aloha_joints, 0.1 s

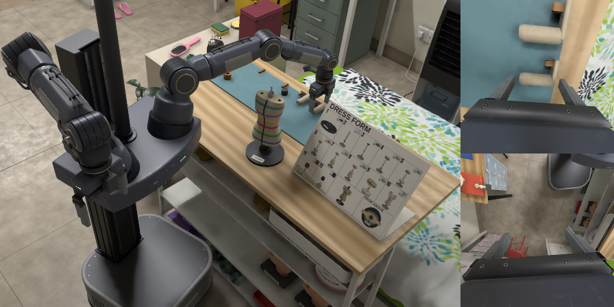R joints 19 -6 2 93 -19 87 -18, 323 -398 433, 0 0 -100, 0 100 0, 110. L joints 58 66 -8 31 -2 65 -74, 366 743 42, 0 0 -100, 24 97 1, 88. Torso joints 582. Base. Camera 980 -887 1320, -40 62 -68, 83 56 3
[1.018, 1.145, -0.143, 0.549, -0.041, 1.138, -1.292, 0.80, 0.338, -0.110, 0.030, 1.628, -0.329, 1.518, -0.307, 1.00, 0.582, 0.000, 0.000, 0.000]

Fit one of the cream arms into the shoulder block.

[1.025, 1.190, -0.141, 0.513, -0.040, 1.125, -1.292, 0.80, 0.338, -0.110, 0.029, 1.628, -0.329, 1.518, -0.308, 1.00, 0.582, 0.000, 0.000, 0.000]
